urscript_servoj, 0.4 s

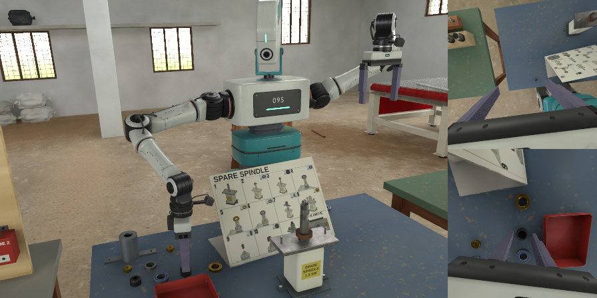R joints 71 74 -95 93 -97 67 -56, 415 -456 44, 0 0 -100, 97 -22 0, 49. L joints 145 59 -104 104 -53 115 -130, 341 300 478, 0 0 -100, 0 -100 0, 128. Torso joints 394. Base. Camera 1352 -633 689, -91 31 -29, 33 94 -4
servoj([1.2363, 1.2893, -1.6566, 1.6207, -1.6950, 1.1669, -0.9842]) # right
rq_move(157) # right
servoj([2.5256, 1.0211, -1.8161, 1.8142, -0.9311, 2.0001, -2.2678]) # left
rq_move(0) # left
set_torso([0.394])
set_base([0.000, 0.000, 0.0000])

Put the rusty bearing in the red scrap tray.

servoj([1.3881, 1.2440, -1.5423, 1.7184, -1.6520, 1.4358, -0.8662]) # right
rq_move(133) # right
set_base([0.000, 0.000, -0.0002])
